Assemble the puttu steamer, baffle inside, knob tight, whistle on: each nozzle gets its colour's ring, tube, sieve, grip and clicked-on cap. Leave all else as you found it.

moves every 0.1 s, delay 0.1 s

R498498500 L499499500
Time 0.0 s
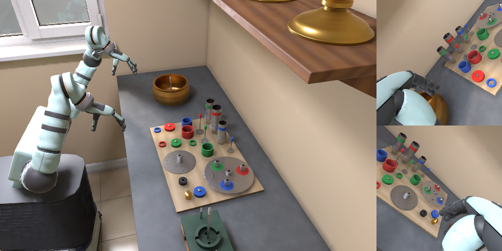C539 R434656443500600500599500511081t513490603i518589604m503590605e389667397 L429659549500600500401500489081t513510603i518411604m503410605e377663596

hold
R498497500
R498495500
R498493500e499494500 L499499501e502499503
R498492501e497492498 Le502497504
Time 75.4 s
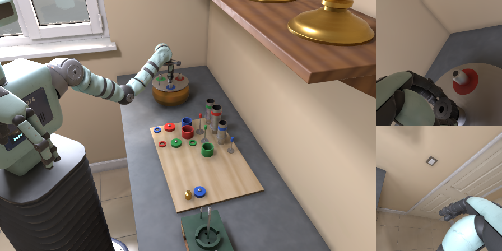C539 R443573327500600500591500458081t513490603i518589604m503590605e366575326 L478693604499600501479500402027t514480604i520440605m505441605e427678531

L498499500499556499500t499494499i500505499m500503499
L498498500499555500500t499493499i499506499
L499498500499553499500t499490498i499507499m500505499
L499498500499551499500i499508499
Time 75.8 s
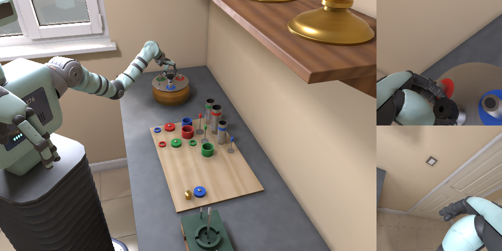C539 R443573327500600500591500458081t513490603i518589604m503590605e366575326 L478693604499600501413499451028t513480604i520440605m505440605e415676542

L498498500499548499500i499507499
L498498499499542499500t500491498i499505499m500504499
L498498499500525500500t500493499m500503500
L498498499500508500500t500495499i499504499m500502499
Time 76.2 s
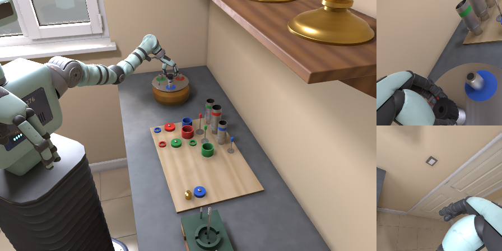C539 R444573327500600500591500458081t513490603i518589604m503590605e366575326 L478693604500600500402500520027t513480604i520440606m505441605e417660552

Li500503499
Lt500496499m500501499
Lt500497500i500502500m500501500
Lt500499500i500501500m500501500
Lt500501500i499500500m500500501
Lt500501500i499499500m500499500
Lt500502500i500498500m500498500
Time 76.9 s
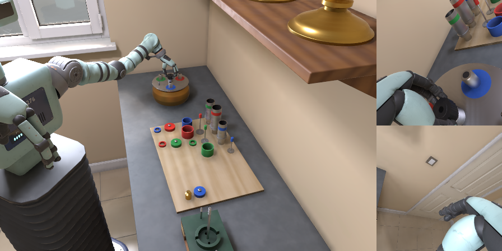C539 R444573327500600500591500458081t513490603i518589604m503590605e366575325 L478693604500600500404500527030t513482605i520439606m505439605e418658553

Lt500503500i500498500m500497500
Lt500503500i500497500m500497500
Lm500499500
L499498500500497500500i500499500
L499498500500482500500e495521491
L499498499500465500500m501500500
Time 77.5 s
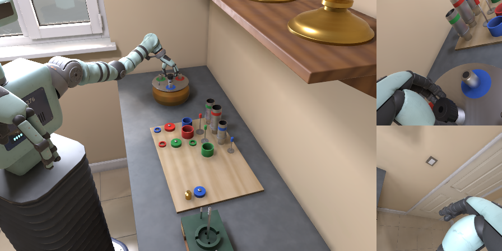C539 R444573327500600500591500458081t513490603i518589604m503590605e366575326 L478693604500600500403500525036t512485605i520435606m505436605e418658553

L499498498500455500500
L499498499500451500500e495533477
L499498499500449499500
L499498499500447500500
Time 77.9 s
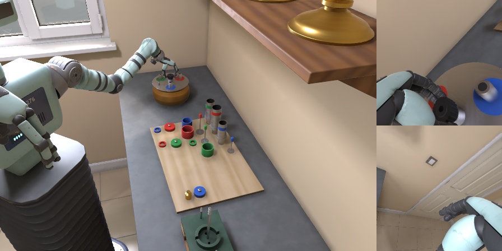C539 R443573327500600500591500458081t513490603i518589604m503590605e366575326 L478693604499600500407499463036t512485605i520436606m506436605e414674544

L499498499500445500500i500501500
L500498499501444500500
L500498499501444501500
L499498500500446501500
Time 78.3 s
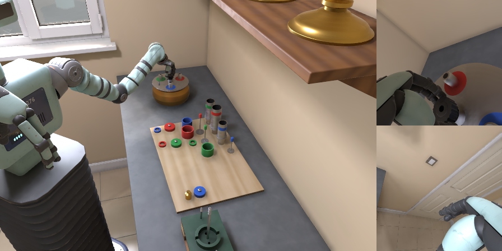C539 R444573327500600500591500458081t513490603i518589604m503590605e366575326 L478693604501600500465500406036t512485605i520436606m506436605e423679534

L499498500500448501500
L499498499500449501500
L499497499500452501500
L499498499500458501500t500497500i500504500m500503500
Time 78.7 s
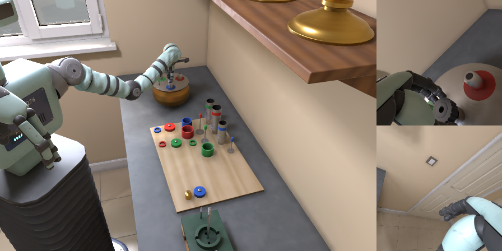C539 R444573327500600500591500458081t513490603i518589604m503590605e366575326 L478693604501600500544499410036t513485605i520436606m506436605e440668528

L498498499500475501500i500502500m500501500
L498497499t501490498i500505499m500504499
L498497499500499500500t500499500i500502500m500501500
Lt501493499i500505499m500504499
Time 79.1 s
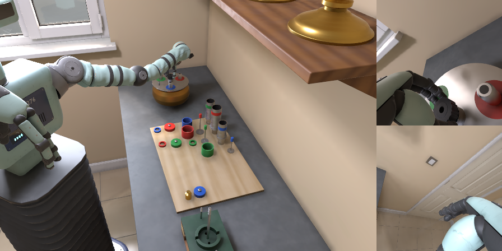C539 R444573327500600500591500458081t513490603i518589604m503590605e366575326 L478693604500600500575500434031t513482604i520439606m506438605e446654532

Lt501486497i499508498m499507498
L499498500500503500500t502480494i499511497m499509497
L499498500500519500500t501482495i499510498m500507498
L498498499500536500500e481545488
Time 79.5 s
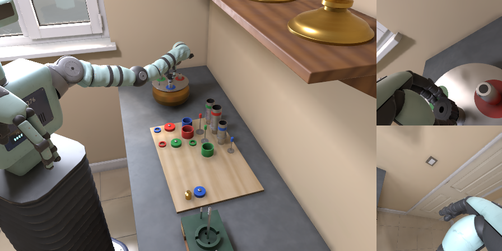C539 R444573327500600500591500458081t513490603i518589604m503590605e366575326 L478693604500600500571500430027t512480604i520441605m505441604e446654532

L498498499500545499500t502485496
L498498500500549499500t501487497i499508498m500505499
L498498500500552500500t501489498i499507499m500504499e462531508
L499499499500554500500t501491498i499506499m500503499
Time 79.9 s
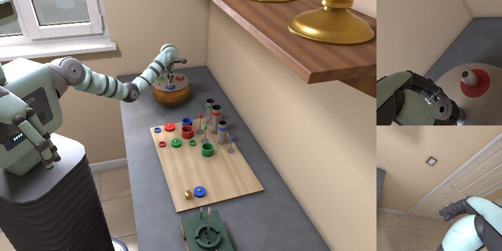C539 R443573327500600500591500458081t513490603i518589604m503590605e365575325 L478693604500600500510500401027t513480604i520441605m505441605e435673528

L499499499499556500500t501492499i499505499
L498499500499556500500t500494499m500502500
L498499500499555499500t500495499i499505499
L499499499499555499500
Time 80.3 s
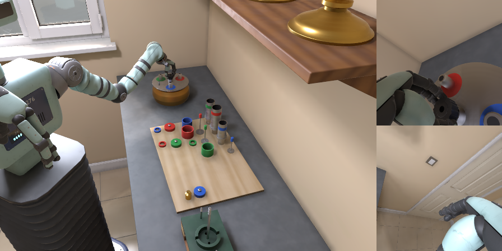C539 R443573327500600500591500458081t513490603i518589604m503590605e366575326 L478693604499600500432500426028t513481604i520440606m505440605e420679536

L498499499499553499500t500495499
L498499500499551499500
L498499500500547500500t501493499i500506499m500503499
L498498499500542500500t501495499i500504499m500502499
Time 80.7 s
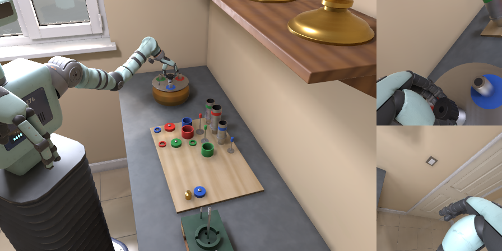C539 R443573327500600500591500458081t513490603i518589604m503590605e366575326 L478693605500600500400500497028t513481604i520440606m505440605e415669547

L498498499499525500500t500498500i500501500m500501500
Lt500501500i500499500m500499500
L498498499500501500500t500501500i500498500m500498500
Lt500502500i500498500m500497500
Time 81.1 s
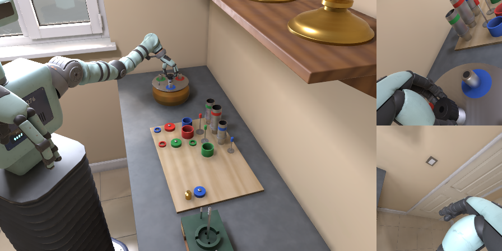C539 R444573327500600500591500458081t513490603i518589604m503590605e366575325 L478693605500600500404500527030t513482604i520439606m505440605e418657553

Lt500503500i500498500m500497500
Li500498500
L499498499
L499498499500497500500
L499498500500482500500
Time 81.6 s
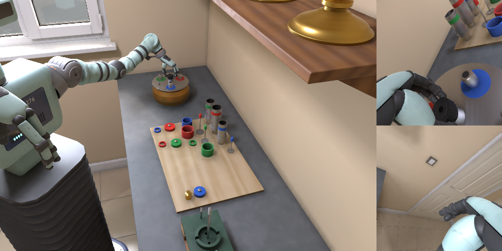C539 R444573327500600500591500458081t513490603i518589604m503590605e366575325 L478693604500600500404500527036t512485604i520436606m505436605e418658553

L498498500500464500500e488538483
L498498499500455500500
L499498498501451500500
L499498498501449500500e503526476
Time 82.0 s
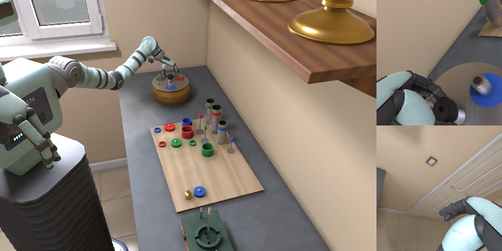C539 R443573327500600500591500458081t513490603i518589604m503590605e366575325 L478693605500600500402499482036t512485604i520436606m505436605e414670547

L499498499500447499500
L500499500500445500500
L500498500500444500500
L500498499500444500500
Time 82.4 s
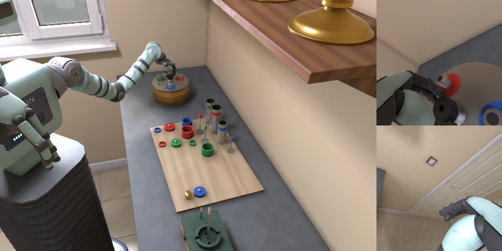C539 R443573327500600500591500458081t513490603i518589604m503590605e366575326 L478693604500600500446500416036t512485604i520436606m505436605e419679537

L499498499500446501500
L499497499501448501500
L499498499501449501500
L499498500500452501500
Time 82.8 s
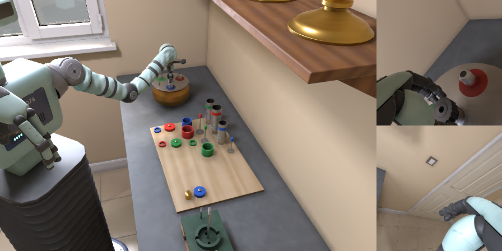C539 R444573327500600500591500458081t513490603i518589604m503590605e366575326 L478693604501600500525500403036t513485604i520436606m505436605e436672529

L499498500499458501500t500497500i500504500m500503500
L498497499500475501500i500502500m500501500
Lt501490499i499505499m500504499
Lt500497500i500503500m500503500
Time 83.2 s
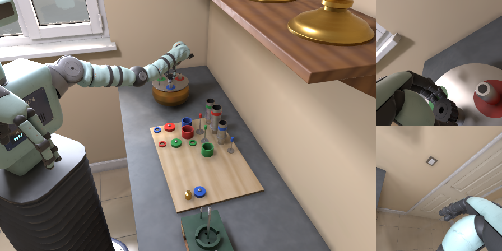C539 R444573327500600500591500458081t513490603i518589604m503590605e366575325 L478693604500600500575500433033t513483604i520438606m505438605e446654532

Lt500493499i500504500m500503500
Lt501486497i499507499m500505499
L499498500500503500500t502481494i499510497m500507497
L499498500500518500500t501484496i499508498m500506498e491526493
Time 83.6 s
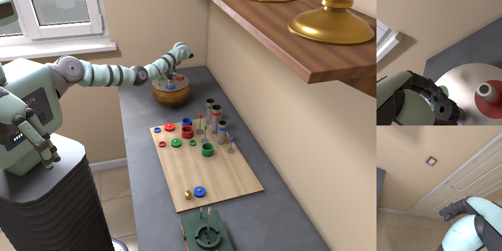C539 R444573327500600500591500458081t513490603i518589604m503590605e365575325 L478693604500600500575501434028t513481604i520440606m505440605e446653532

L498498499499535499500t501485496i499509498m500506498
L498498499499546499500t501487497i499508499m500505499
L498499500500550500500t501488497
L498499500501552500500t501489498i499507499e461531508
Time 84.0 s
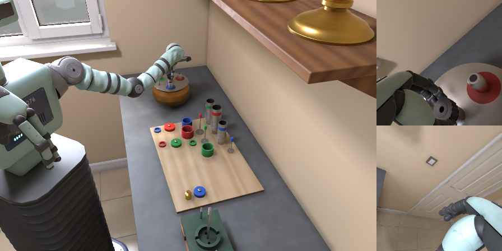C539 R444573327500600500591500458081t513490603i518589604m503590605e366575325 L478693604500600499538499408027t513480604i520440605m505441605e439669528

L498499499500554500500t501490498i499506498m500503499
L498499499499555500500t500492499i500505499e461512520
L498499500499556499500t500494499i500505499m500502500
L498499500499556499500
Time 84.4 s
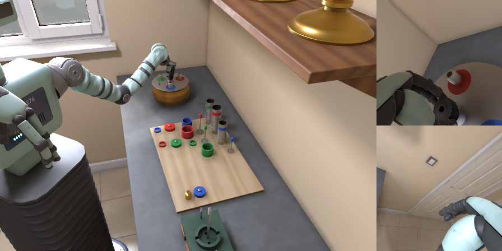C539 R443573327500600500591500458081t513490603i518589604m503590605e366575326 L478693604499600500459500409028t513480604i520440606m505440605e422679534

L499499499499555499500
L499499500499552500500t500494499m500503499
L498499500499550500500t500495499
L498499499499548499500e511464521
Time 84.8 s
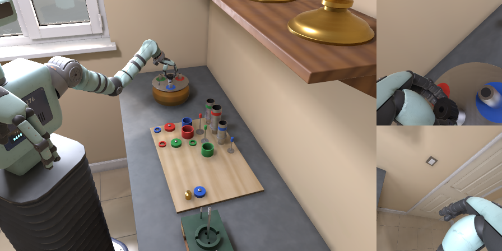C539 R443573327500600500591500458081t513490603i518589604m503590605e366575326 L478693604499600501405499469028t513481604i520440606m505440605e414673545

L499498499499542499500
L499498499500525500500t500494499
L498498499500509500500t501492499i499505499
hold
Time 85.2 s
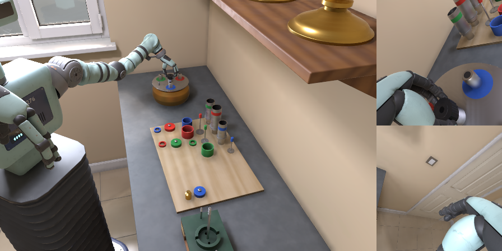C539 R444573327500600500591500458081t513490603i518589604m503590605e366575325 L478693605500600500404500526028t513481604i520441606m505441605e418658553

hold
Lt500494499i500504499
Lt500498500i500501500m500501500
Lt500501500i500499500m500499500
Lt500502500i500499500m500499500
Lt500502500i500498500m500498500
Lt500503500i500498500m500497500
Li500497500m500497500
hold
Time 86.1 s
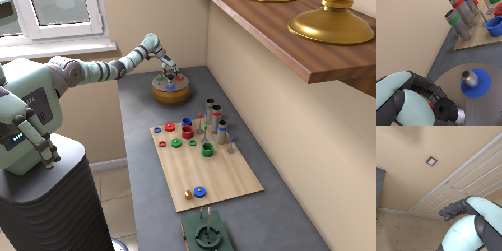C539 R444573327500600500591500458081t513490603i518589604m503590605e366575325 L478693604500600500404500528035t512484605i520437606m505437605e418657553

hold
hold
L499498499500497500500
L499498499500481500500i500501500
L498498499500464500500
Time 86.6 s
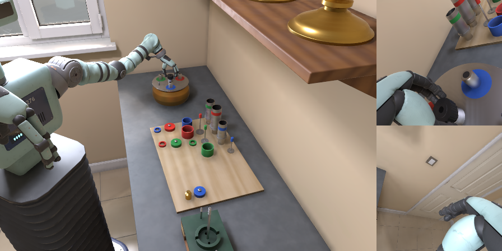C539 R444573327500600500591500458081t513490603i518589604m503590605e366575325 L478693604500600500402500522037t512485605i520436606m505436605e418658553

L498498499500455500500e488539480
L498498499500451500500
L499498499500449500500
L500498499501447500500e513518475
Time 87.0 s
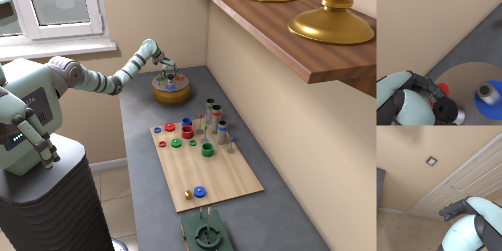C539 R443573327500600500591500458081t513490603i518589604m503590605e366576326 L477693604499600500411499454037t512485605i520436606m505436605e413674545

L500499499501445500500
L500498499500444500500
L500498499500445500500
L499498499501445500500
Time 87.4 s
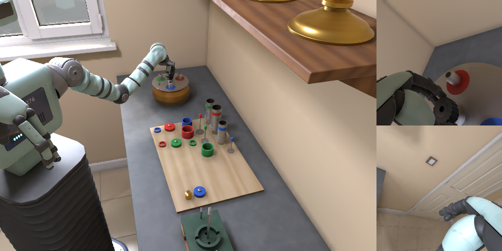C539 R444573327500600500591500458081t513490603i518589604m503590605e366575326 L478693604500600499475499403037t512485605i520436606m505436605e422679534

L499498500500447501500
L499498500500450501500
L499498499500452501500
L499498499500458501500t500496500i500504500m500502500
